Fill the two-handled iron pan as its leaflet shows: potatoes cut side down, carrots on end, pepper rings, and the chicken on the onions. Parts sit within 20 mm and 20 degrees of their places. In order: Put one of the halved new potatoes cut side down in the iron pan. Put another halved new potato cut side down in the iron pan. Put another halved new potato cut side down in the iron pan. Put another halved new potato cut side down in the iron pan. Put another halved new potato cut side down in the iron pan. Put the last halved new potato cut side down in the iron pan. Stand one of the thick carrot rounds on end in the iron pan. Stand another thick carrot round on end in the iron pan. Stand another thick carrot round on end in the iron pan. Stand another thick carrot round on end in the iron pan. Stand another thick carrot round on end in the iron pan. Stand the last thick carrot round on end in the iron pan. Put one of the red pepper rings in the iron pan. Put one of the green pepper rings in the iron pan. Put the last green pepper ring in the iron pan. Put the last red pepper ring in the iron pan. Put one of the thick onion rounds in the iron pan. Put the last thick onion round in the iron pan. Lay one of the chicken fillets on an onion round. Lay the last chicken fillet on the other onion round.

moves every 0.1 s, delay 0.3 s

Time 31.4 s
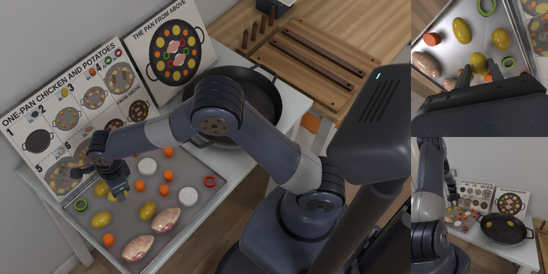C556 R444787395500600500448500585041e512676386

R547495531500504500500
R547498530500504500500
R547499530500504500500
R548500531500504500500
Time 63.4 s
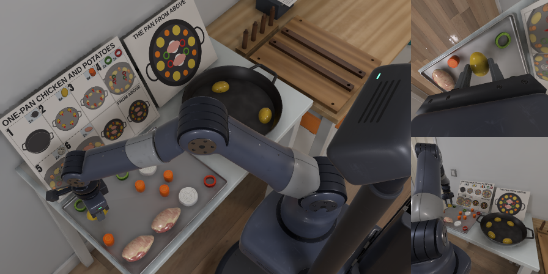C556 R430790380500600500442500581041e502685379

R531486532500508500500
R536490538500511500500
R537495539500513500500
R537498539500514500500
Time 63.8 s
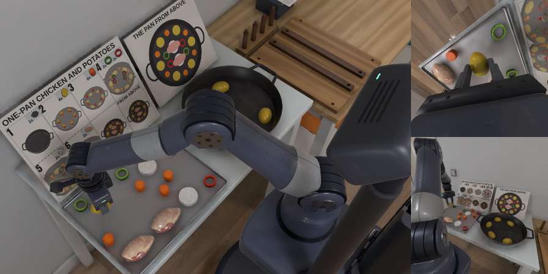C556 R439783389500600500449500586041e510678383

R538499540500514500500
R538499540500514500500
R538499539500514500500
R538499540500514499500
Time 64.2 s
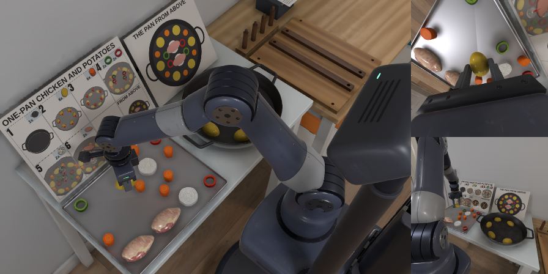C556 R455782406500600500467500594041e520670391

R538499539500514499500
R537500539501514500500
R537499539501514500500
R538499539500514499500
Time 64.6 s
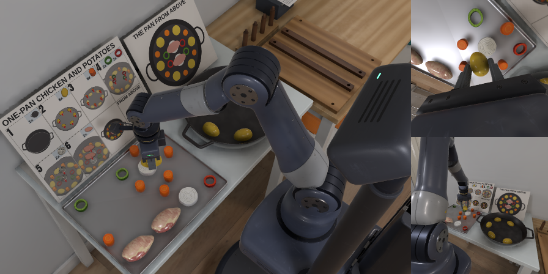C556 R472782423500600499488501599041e529666398

R538499540500514499500
R537500539501514500500
R537500539501514500500
R538500539500514500500
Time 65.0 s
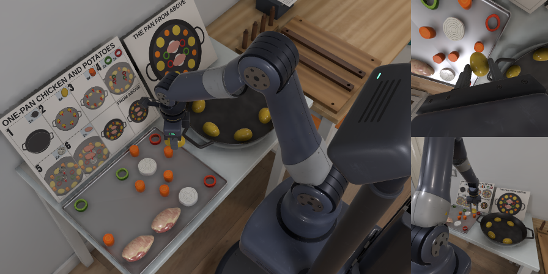C556 R486782438500600499507501600041e537664405

R537499540500514499500
R536499539500513499500
R537500539501514500500
R537500539501514500500
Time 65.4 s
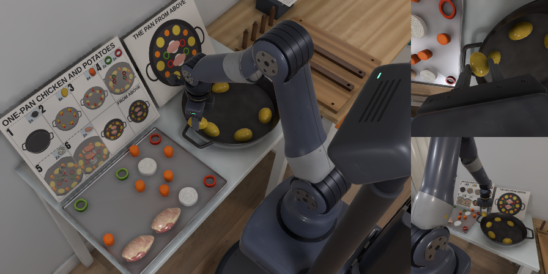C556 R504782457500600499531501595041e544664412

R538499540500514499500
R537500539500514499500
R537500539501513500500
R536503538501512500500
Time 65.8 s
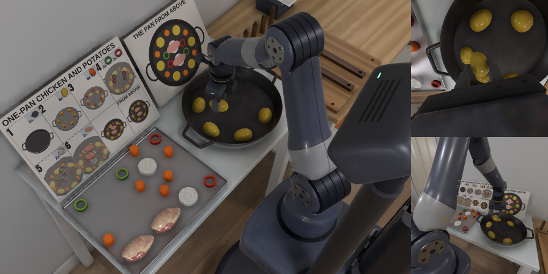C556 R521782474500600499550501586041e550665420

R535508536500510499500
R529521530500507499500
R521532523501504500500
R512535513501501500497
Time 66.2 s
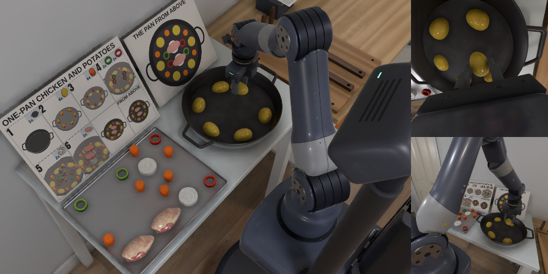C556 R535783489500600499564501577041e556670430

R504532504
R500524499
R500513498500500500508
R500505499
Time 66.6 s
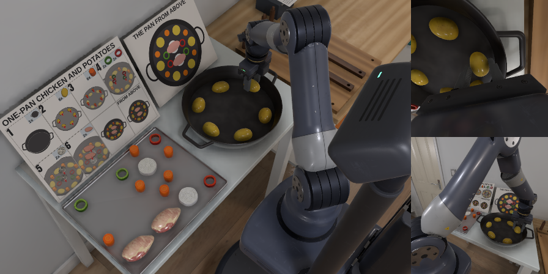C556 R543799498500600499568501573041e557679441

hold
hold
hold
hold
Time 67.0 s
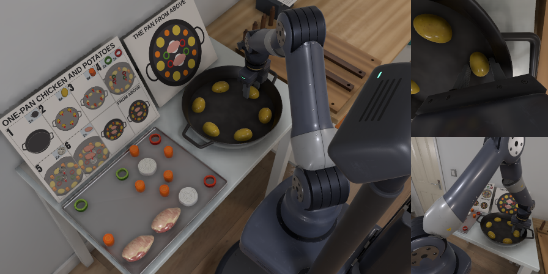C556 R543802497500600499568501573049e557681443

hold
hold
R500500498
R499500498
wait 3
R501489499
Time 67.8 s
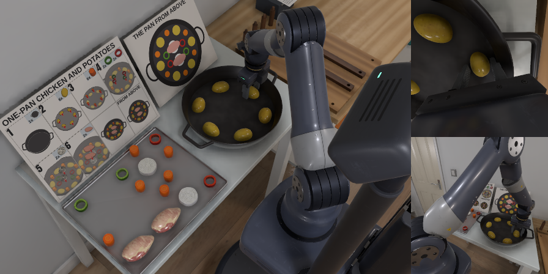C556 R543802497500600499568501573049e557681442

R500476498501500500500
R494464493
R485459485500500500493
R474469475
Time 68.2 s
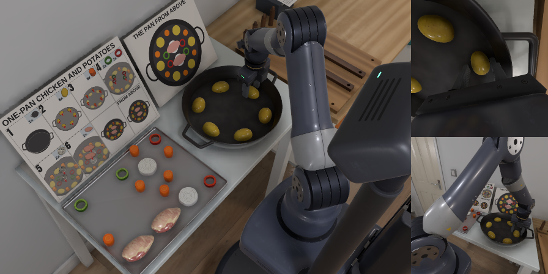C556 R542796496500600500568500573049e557678440

R465482466
R461492461500499500500
R461497461
R461499462
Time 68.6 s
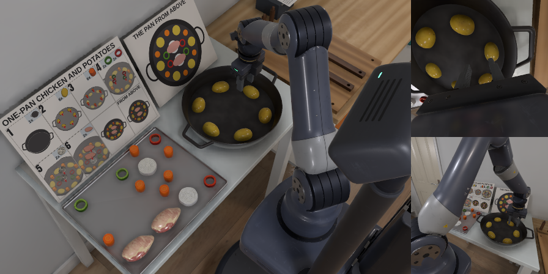C556 R532784487500600500568500573042e554669428

R460500462
R459500461499499501500
R461500461
R460500461
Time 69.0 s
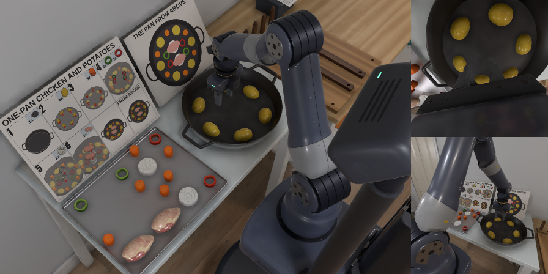C556 R512784468500600501567499574042e546666419

R460500462
R461501462500499500500
R461502462
R462506463
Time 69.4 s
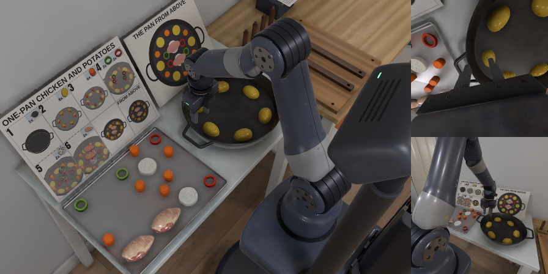C556 R496784453500600500567500574042e539665411

R467510467499499501500
R478513479
R489513490
R496508496
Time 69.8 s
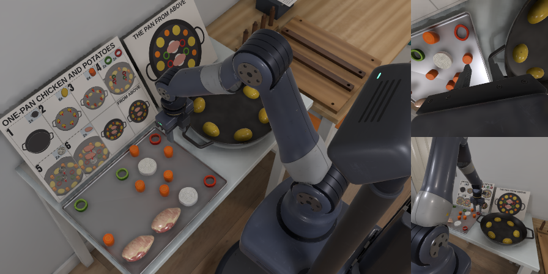C556 R479787438500600501566499575042e529668405

hold
hold
hold
hold
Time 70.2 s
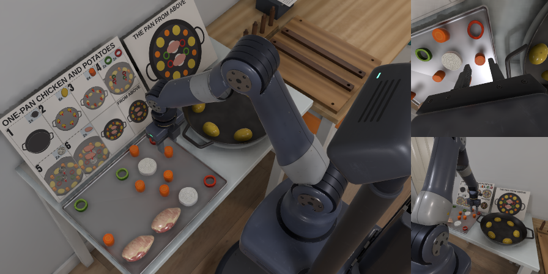C556 R476791435500600500565500576042e526670405

hold
R502499501
hold
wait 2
R501506500
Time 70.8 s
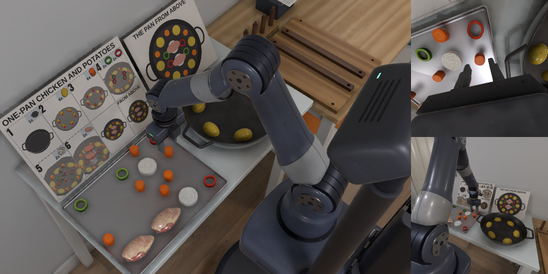C556 R476790435500600500565500576042e526670405

R501514501
R501520501
R501521500
R501515500
R501509500
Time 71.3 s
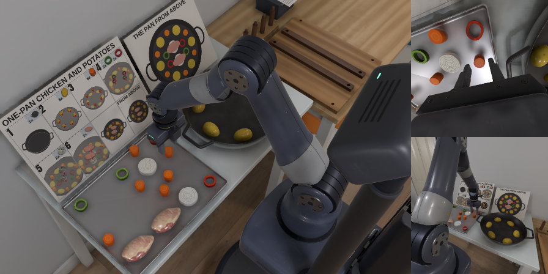C556 R476796435500600500565500576042e523672407

R501504500
hold
hold
R501499500500500500497
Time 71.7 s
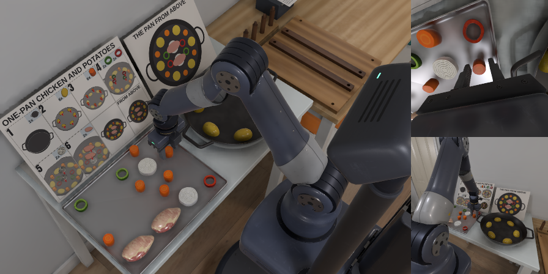C556 R476801435500600500565500576042e521675409

hold
R501499500500500500497
hold
R501499500500500500497
hold
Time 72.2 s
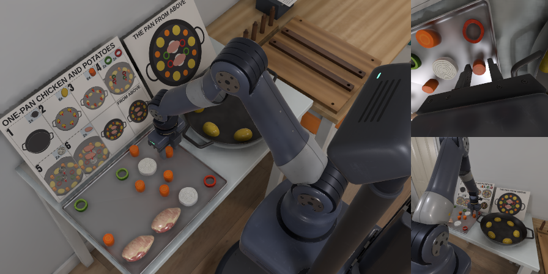C556 R476801435500600500565500576036e521675409

R501500500500500500497
hold
R501499500500500500497
hold
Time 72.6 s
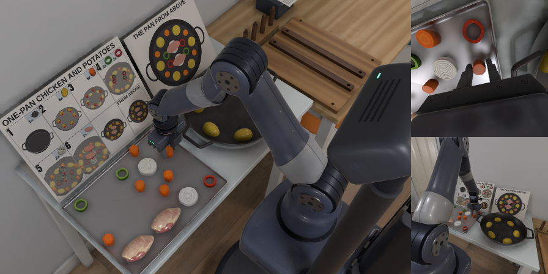C556 R476801435500600500565500576030e521675409

R501499500500500500497
hold
R501494499500500500497
R501485499500500500497
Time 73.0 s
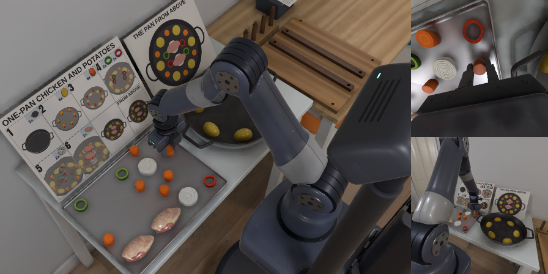C556 R476801435500600500565500576028e521675409

R501476500500500501497
R501468500
R501472500
R501486500
hold
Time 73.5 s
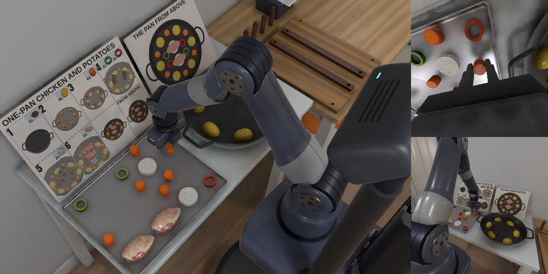C556 R476793435500600500565500576028e526670406

hold
hold
hold
R503492504
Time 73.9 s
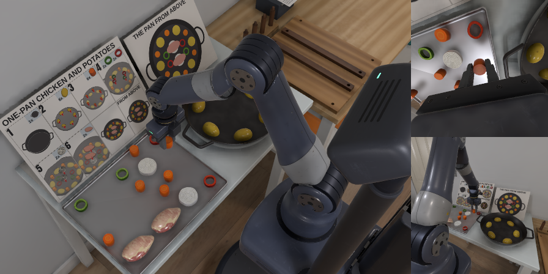C556 R476788435500600500565500576028e527669405

R507485509500499499500
R516484522500497500500
R524487534500496500500
R529492541500496500500
R529497542500495500500
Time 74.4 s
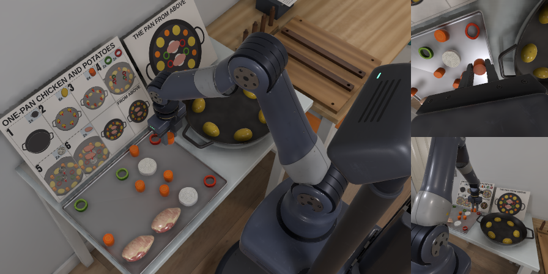C556 R479783440500600500564500577028e531667406

R529503541500495500500
R527510539501496500500
R522522532501497500500
R516532522501498499500
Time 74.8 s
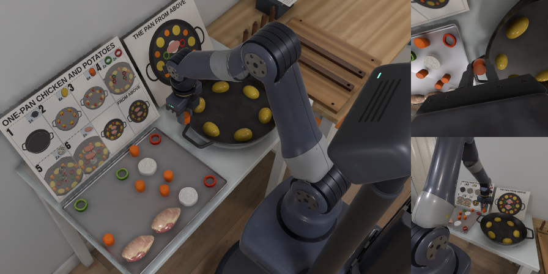C556 R493783460500600499558501582028e537667413

R509534512
R503530504
R501521500
R501512499500500501507
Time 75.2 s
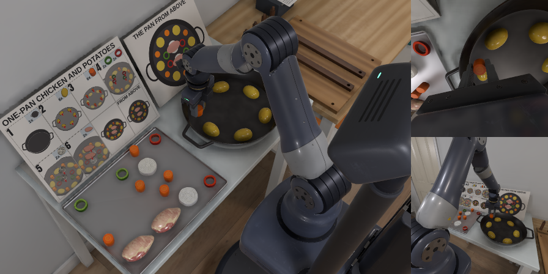C556 R499796469501600500555500583028e535674423

hold
R501501499
hold
hold
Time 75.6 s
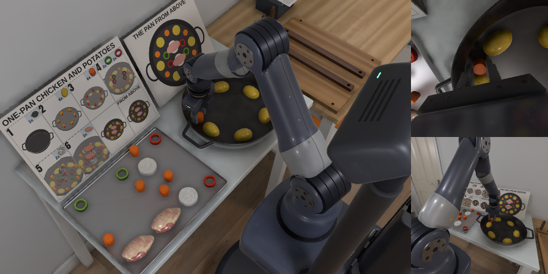C556 R499801468500600500556500583035e533677426

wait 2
R500490500
R500480499
R498468492
R495462484500501499505
R490470471500502499500
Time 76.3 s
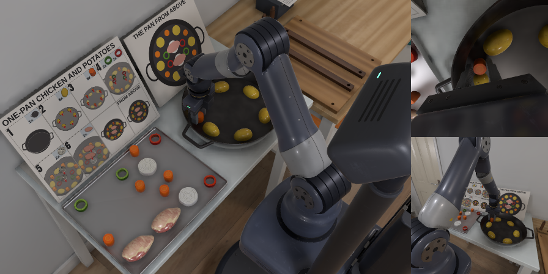C556 R499797468500600500556500583035e535675425

R485483460500503500500
R482492453500503500500
R482497452499503500500
R483499453499503501500
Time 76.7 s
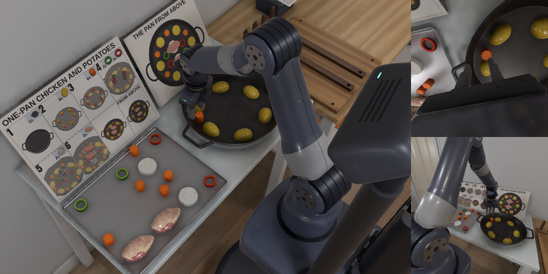C556 R494784457500600500558499582040e537667413

R483500452499503501500
R483502453500503500500
R482504454500503500500
R484507457499503500500
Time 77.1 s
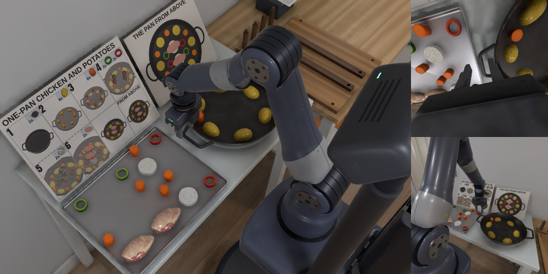C556 R486784436500600500561500579040e535664403

R486511462499503500500
R491512475
R496511487
R500507496
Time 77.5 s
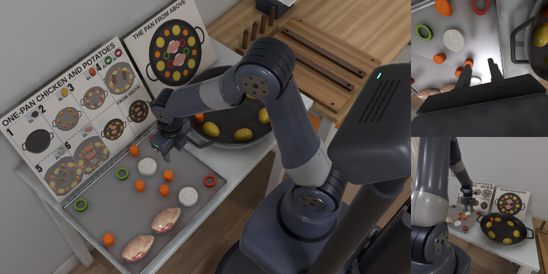C556 R479786419501600500565499576040e530665396

hold
hold
hold
R500506501
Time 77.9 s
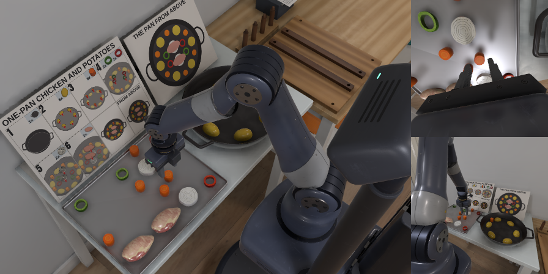C556 R477790414501600500565499576040e527666395

R500514501
R500519501
R501520501
R501515501
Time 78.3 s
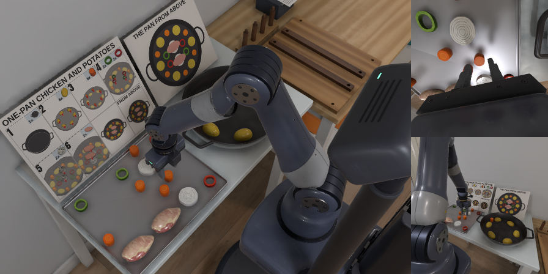C556 R477793414500600500565500576040e525668396

R501510500
hold
hold
R501499500500500501497
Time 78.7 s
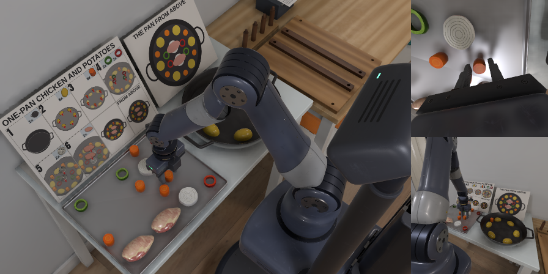C556 R477801414501600500565500576040e520671398

hold
R501500500500500500497
hold
R501499500500500500497
